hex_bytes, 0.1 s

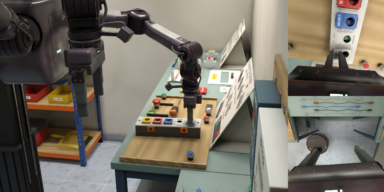R -126 284 742, 0 100 0, -14 0 -99, 110. L 163 628 1366, 0 100 0, 17 0 99, 15. Base. Camera 711, -1 35 94, 100 4 0

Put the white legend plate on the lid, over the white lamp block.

8008008008008008000008037FD817800800800FFF800800800
